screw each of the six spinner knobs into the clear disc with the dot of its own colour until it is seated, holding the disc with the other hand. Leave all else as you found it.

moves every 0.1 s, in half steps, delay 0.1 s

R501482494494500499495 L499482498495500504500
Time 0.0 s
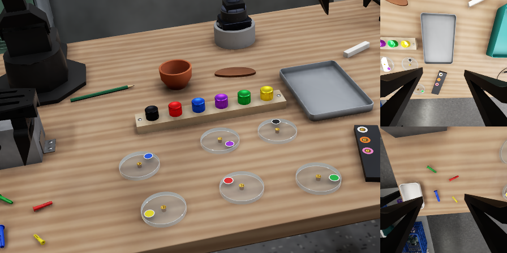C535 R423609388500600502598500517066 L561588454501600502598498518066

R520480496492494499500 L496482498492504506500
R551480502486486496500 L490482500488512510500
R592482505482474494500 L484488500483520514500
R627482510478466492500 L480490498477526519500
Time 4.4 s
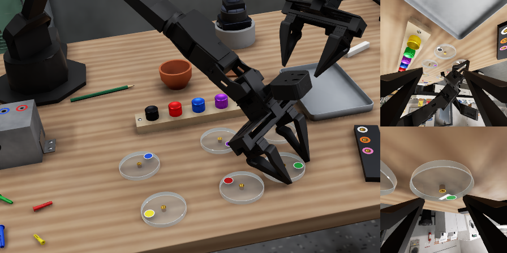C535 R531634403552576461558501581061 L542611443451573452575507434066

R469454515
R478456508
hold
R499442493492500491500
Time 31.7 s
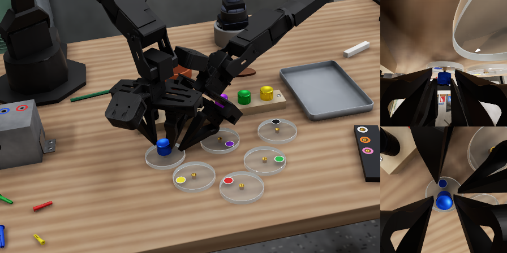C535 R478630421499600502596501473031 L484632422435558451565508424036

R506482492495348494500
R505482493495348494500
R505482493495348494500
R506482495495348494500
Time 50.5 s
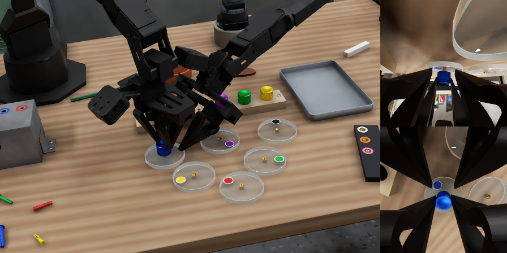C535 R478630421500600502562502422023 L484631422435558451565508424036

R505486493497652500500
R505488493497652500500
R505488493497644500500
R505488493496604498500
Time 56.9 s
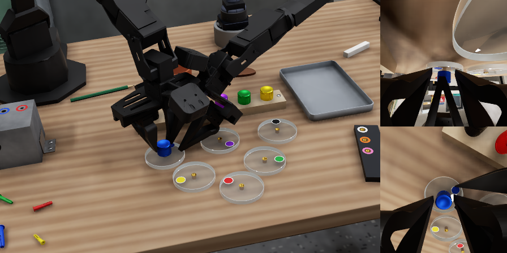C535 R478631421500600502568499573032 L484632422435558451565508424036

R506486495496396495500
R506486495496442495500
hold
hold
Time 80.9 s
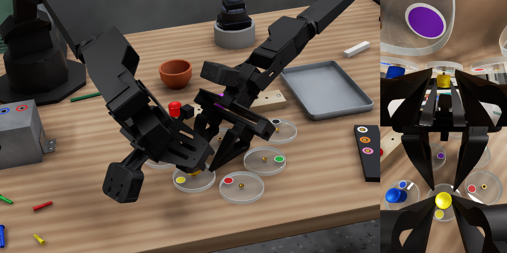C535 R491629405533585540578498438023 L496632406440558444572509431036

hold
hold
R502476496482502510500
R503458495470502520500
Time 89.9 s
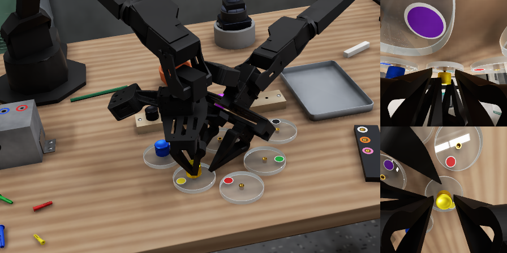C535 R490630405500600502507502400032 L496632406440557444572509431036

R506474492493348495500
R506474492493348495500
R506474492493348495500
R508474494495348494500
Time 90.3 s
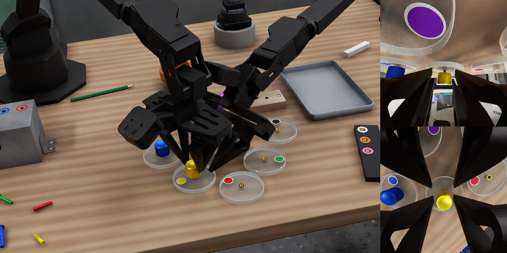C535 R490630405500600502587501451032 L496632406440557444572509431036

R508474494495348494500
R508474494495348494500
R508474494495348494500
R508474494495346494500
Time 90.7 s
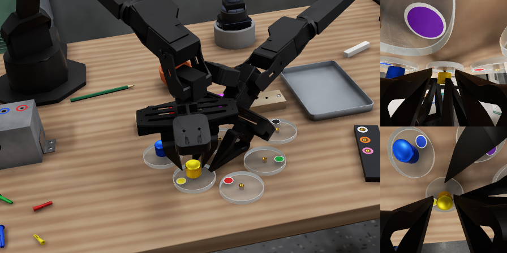C535 R490630405499600502597500525032 L496632406440557444572509431036

R508474494494346492500
R508474494494354492500
R508474494495396494500
hold
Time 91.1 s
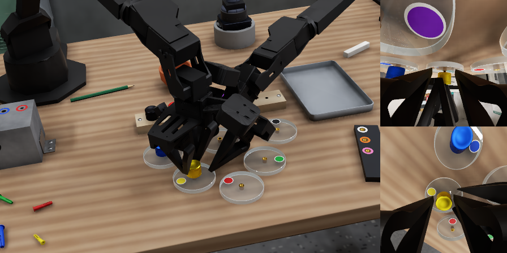C535 R490630405500600502542498591032 L496632406440557444572509431036

hold
hold
R506476495495546497468
R506476495495596497500
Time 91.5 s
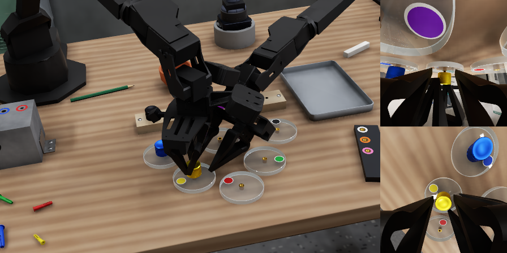C535 R490630405500600502520498598031 L496632406440557444572509431036

R506476495496636498500
R505476493496648498500
R505476493496650498500
R504476492496652498500
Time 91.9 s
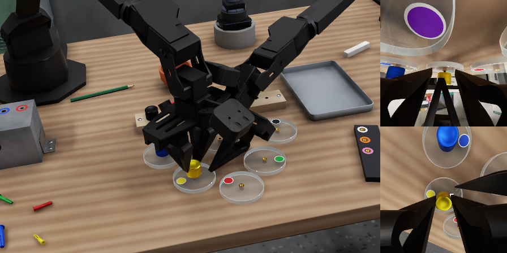C535 R490630405500600502574499567024 L496632406440557444572509431036

R504476492496652498500
R504476492497652497500
R504476492497652497500
R504476492497654497500
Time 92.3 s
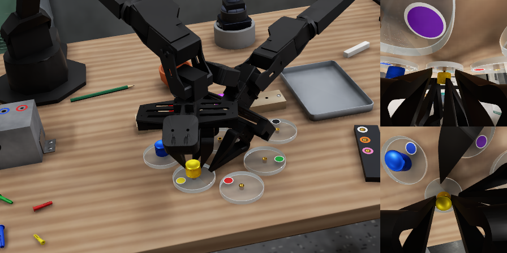C535 R490630405500600502599501486024 L496632406440557444572509431036

R502478490496654498500
R502478490496654498500
R501478492496654498500
R501478492497654497500
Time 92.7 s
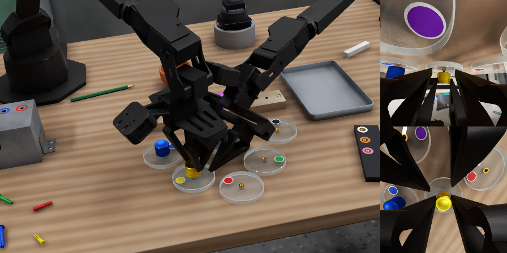C535 R491630405500600502543502410024 L496632406440557444572509431036

R502476493497654497500
R502476493497644497500
R502476493497604497500
R502476496
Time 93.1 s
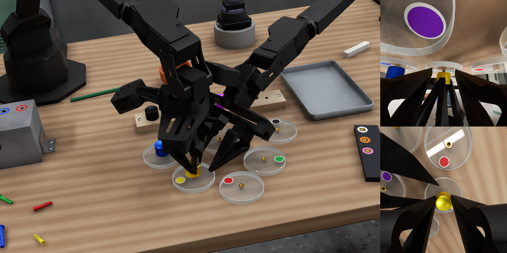C535 R491630405500600502469502405024 L496632406440557444572509431036

R502476496497522497500
hold
hold
R503476495496454495510
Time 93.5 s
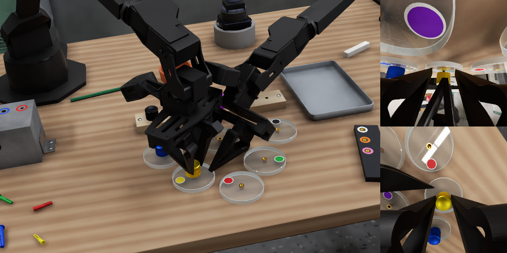C535 R491630405500600502447502415024 L496632406440557444572509431036

R503476495496404495508
R503474495495364494500
R503474495493352495500
R503474495493348495500
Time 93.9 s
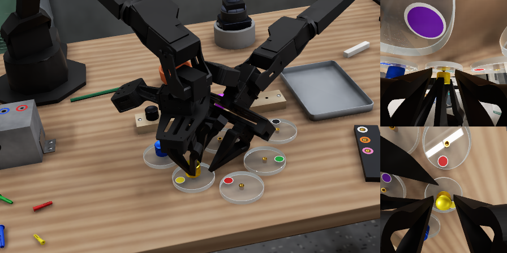C535 R490630405500600502497502400032 L496632406440557444572509431036

R503474495493348495500
R503474495495348494500
R505474493495348494500
R505474493495348494500
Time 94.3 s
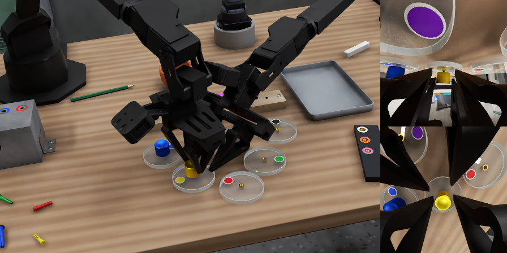C535 R490630405500600502567501426032 L496632406440557444572509431036

R505474493493348495500
R505474493493348495500
R505474493493348495500
R505474493495348494500
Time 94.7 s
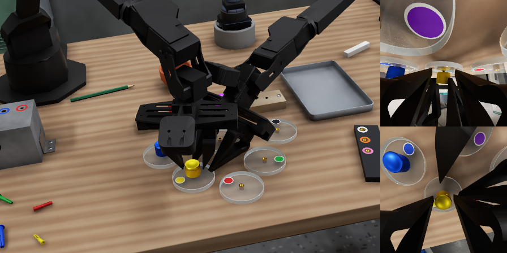C535 R490630405500600502599500515032 L496632406440557444572509431036

R505474493495348494500
R505474493495348494500
R505474493495356494500
R505474493495396494500
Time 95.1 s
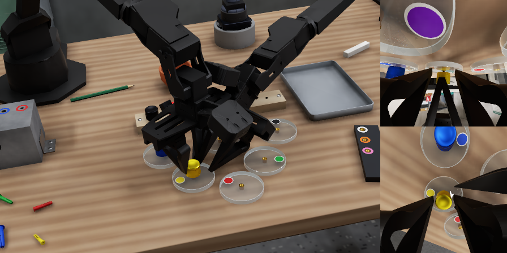C535 R490630405500600502560499580032 L496632406440557444572509431036

hold
hold
hold
R505474493495546497468
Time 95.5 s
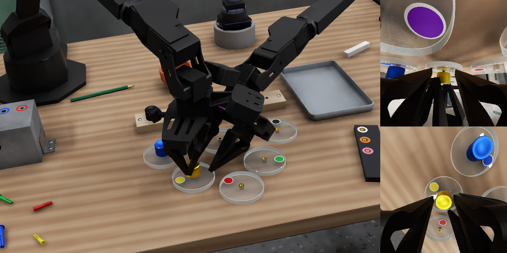C535 R490630405500600502520498598032 L496632406440557444572509431036

R505476493496596498500
R505476493496636498500
R505476493497648497500
R505476493497652497500
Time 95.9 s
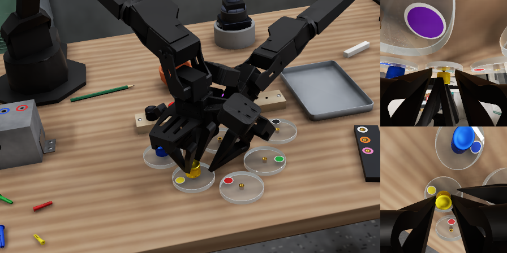C535 R490630405500600502558499582024 L496632406440557444572509431036

R505476493497652497500
R505476493497654497500
R505476493497654497500
R505476493497654497500
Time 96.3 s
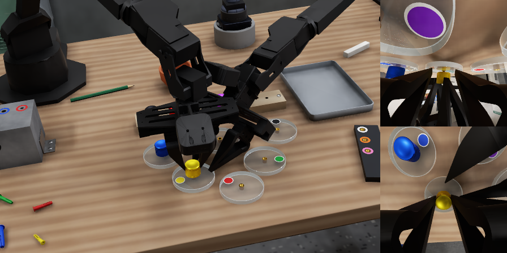C535 R490630405500600502600500497023 L496632406440557444572509431036

R505476493497654497500
R505476493497654497500
R505476493497652497500
R505476493497652497500
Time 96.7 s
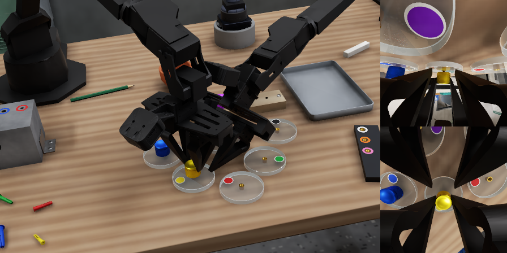C535 R490630405500600502561502421023 L496632406440557444572509431036

R505476493497652497500
R505476493497654497500
R505476493497646497500
R505476493497606497500
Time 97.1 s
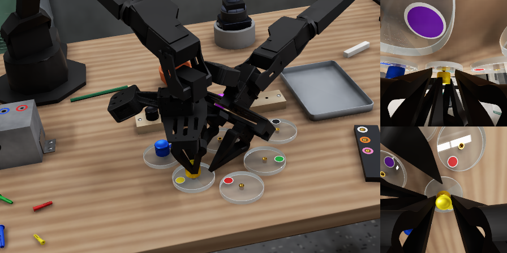C535 R490630405500600502490502401023 L496632406440557444572509431036

hold
hold
hold
R505476493496454495510
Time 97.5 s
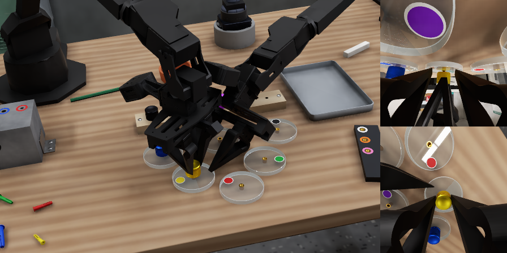C535 R490630405500600502447502415023 L496632406440557444572509431036

R505476493495406494508
R506474492495366494500
R506474492495352494500
R506474492495348494500
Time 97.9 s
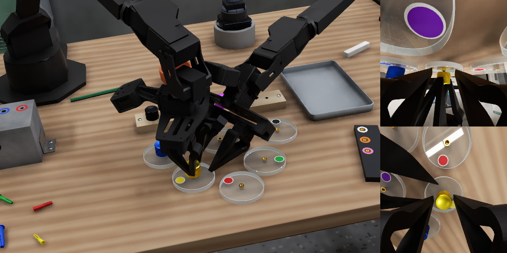C535 R490630405500600502486502401032 L496632406440557444572509431036

R506474492495348494500
R508474491494348492500
R508474491494348492500
R508474491494348492500
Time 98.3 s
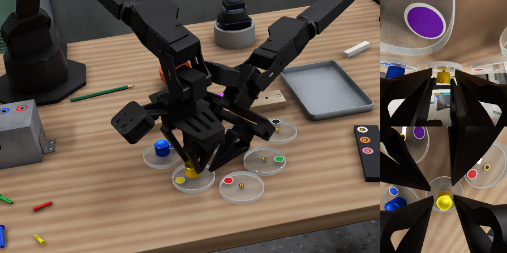C535 R490630405500600503575502434032 L496632406440557444572509431036

R508474491492350494500
R506474492492350494500
R506474492493348495500
R506474495493346495500
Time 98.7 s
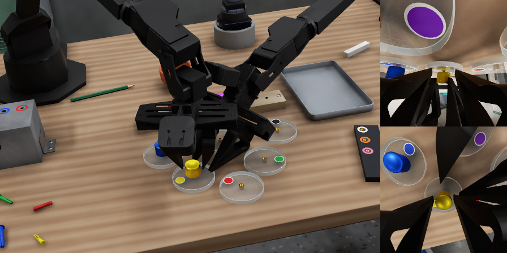C535 R490630405500600502600500504032 L496632406440557444572509431036

R506474495495346494500
R506474495495348494500
R506474495495356494500
R506474495495396494500
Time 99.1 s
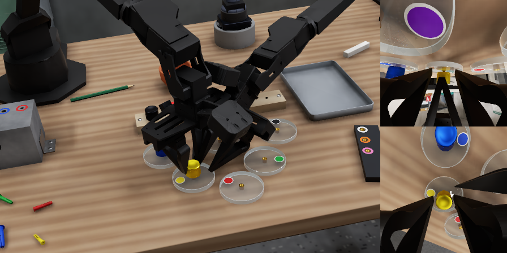C535 R490630405500600502560499580032 L496632406440557444572509431036

hold
hold
hold
R505476493495546497468
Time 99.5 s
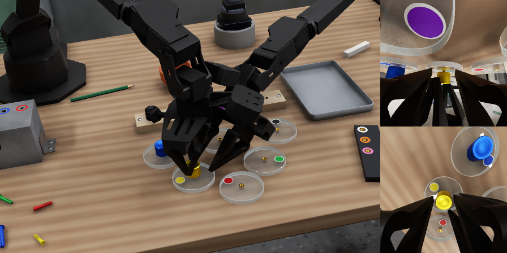C535 R490630405500600502520498598031 L496632406440557444572509431036

R505476493496596498500
R505476493496636498500
R505476493497648497500
R505476493497650497500
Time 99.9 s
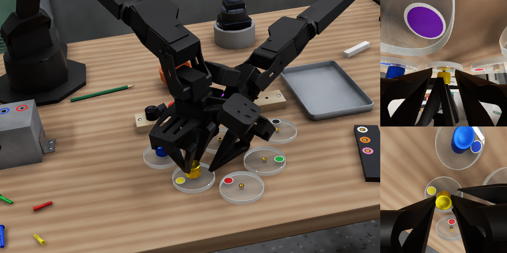C535 R490630405500600502558499581024 L496632406440557444572509431036

R505476493497652497500
R505476493497654497500
R505476493497654497500
R505476493497652497500
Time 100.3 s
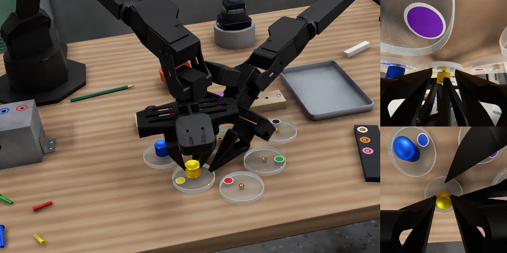C535 R490630405500600502600500497023 L496632406440557444572509431036

R505476493497652497500
R505476493497654497500
R505476493497654497500
R505476493497654497500
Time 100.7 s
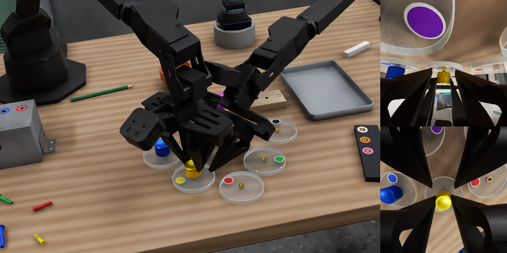C535 R490630405500600502570501429023 L496632406440557444572509431036

R505478493497654497500
R505478493497652497500
R505478493497644497500
R505478493497604497500
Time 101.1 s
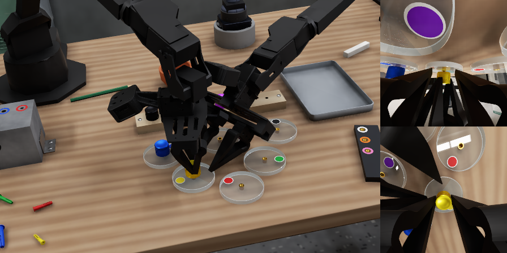C535 R490630405500600502479502402023 L496632406440557444572509431036

R505478493497558497500
hold
hold
hold
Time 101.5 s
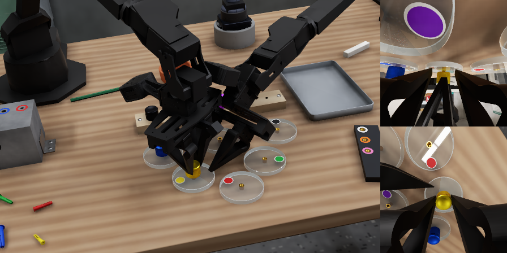C535 R490630405500600502447502415023 L496632406440557444572509431036

R505476493496454495510
R505476493495404494508
R506476492495364494500
R506476492495352494500
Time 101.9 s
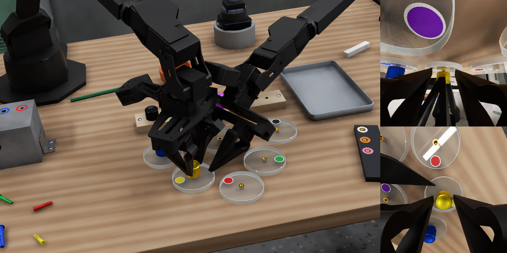C535 R490630405500600502466502406032 L496632406440557444572509431036

R506476492495350494500
R506476492495348494500
R506476492495348494500
R506474492495348494500
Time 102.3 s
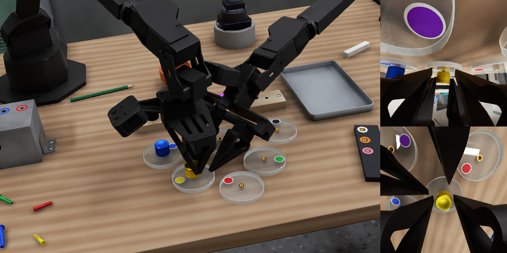C535 R490630405500600502558502419031 L496632406440557444572509431036

R506474492495348494500
R506474492495348494500
R508474491494348492500
R508474491494348492500
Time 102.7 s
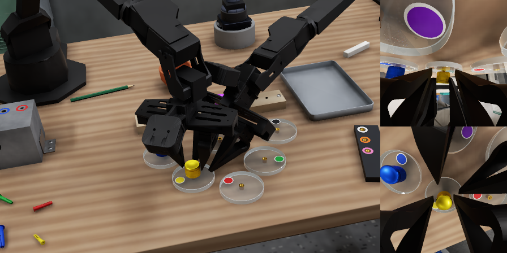C535 R490630405499600502600501493031 L496632406440557444572509431036

R508474491494348492500
R506474492494348492500
R506476492492348494500
R506476492493356495500
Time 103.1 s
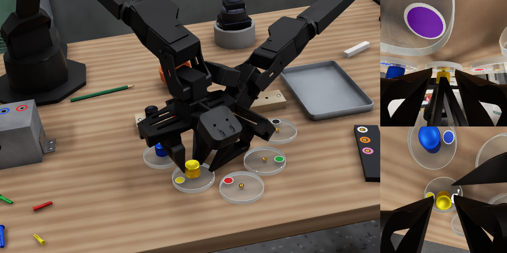C535 R490630405500600502576499565031 L496632406440557444572509431036

R505476493493398495500
R506474495496444495500
R506474495
hold
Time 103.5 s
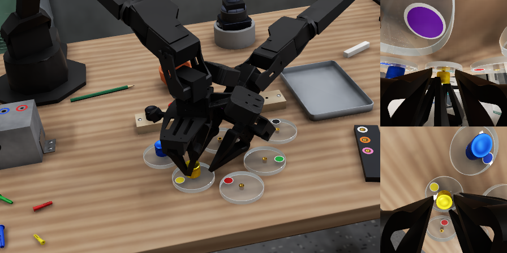C535 R490630405500600502522498598031 L496632406440557444572509431036

R508476494496506495468
R506476492495548497500
R506476492495596497500
R506476492496632498500
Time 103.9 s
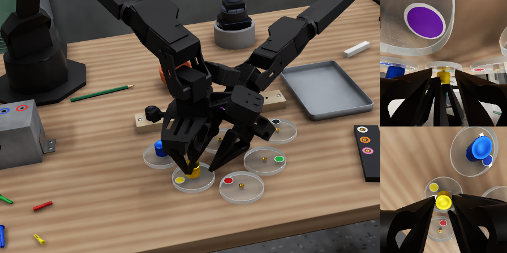C535 R490630405500600502526498597024 L496632406440557444572509431036

R506476492496646498500
R506476492496650498500
R506476492496652498500
R506476492496652498500
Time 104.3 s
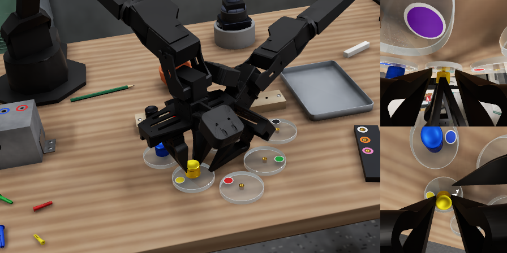C535 R490630405500600502592499540023 L496632406440557444572509431036

R506476492496652498500
R506476492497652497500
R506478492497652497500
R505478493497652497500
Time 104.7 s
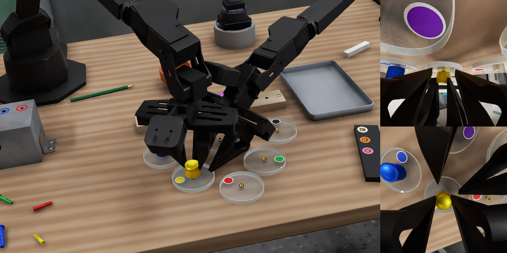C535 R490630405500600502589501455023 L496632406440557444572509431036

R505478493497652497500
R505478493497652497500
R505478493497654497500
R505478493497654497500
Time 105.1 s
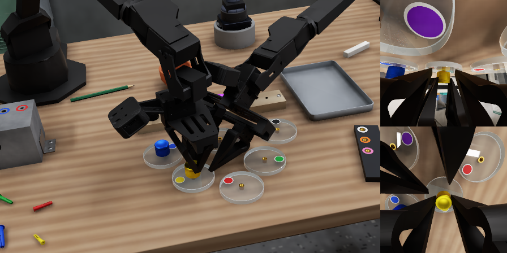C535 R490630405500600502533502406023 L496631406440557444572509431036

R506478495497646497500
R506478495497604497500
R506478495496558495500
hold
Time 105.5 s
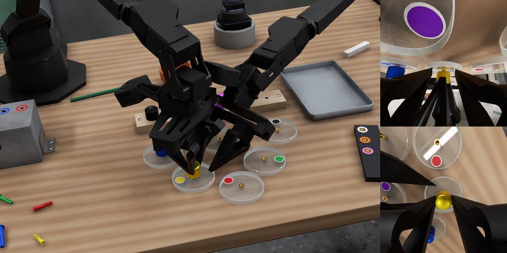C535 R490630405500600502451502413023 L496632406440557444572509431036

hold
R505476493496454495510
R505476493495404494508
R505476493495364494500
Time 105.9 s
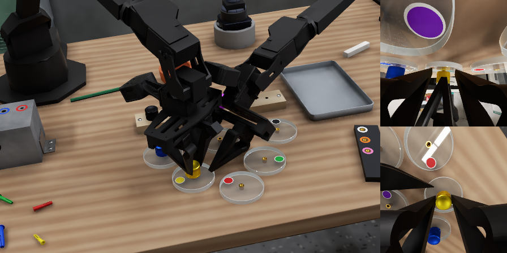C535 R490630405500600502450502413029 L496632406440557444572509431036

R505476493495352494500
R506476492495348494500
R506476492493348495500
R506476492493348495500
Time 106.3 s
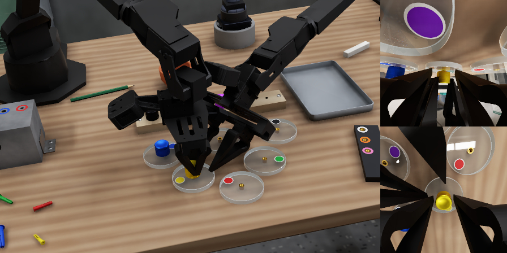C535 R490630405500600502529502404031 L496632406440557444572509431036

R506476492493348495500
R506476492495348494500
R508476494495348494500
R508476494495348494500
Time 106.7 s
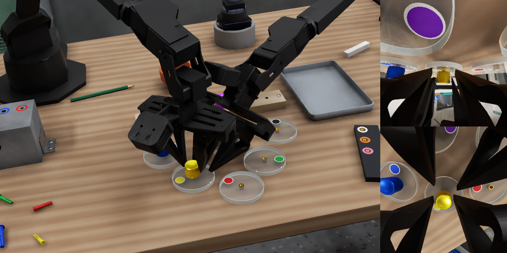C535 R490630405500600502596501471031 L496632406440557444572509431036

R508476494495348494500
R508474494495348494500
R508474494495348494500
R508474494495346494500
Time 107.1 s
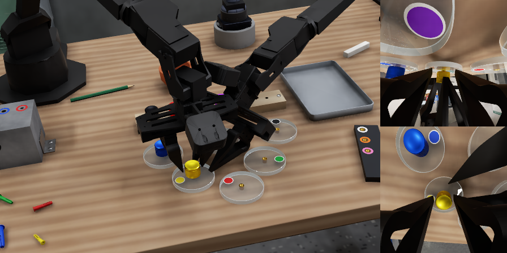C535 R490630405500600502589499546031 L496632406440557444572509431036

R508474494495354494500
R508474494495396494500
R509474492495444494500
hold
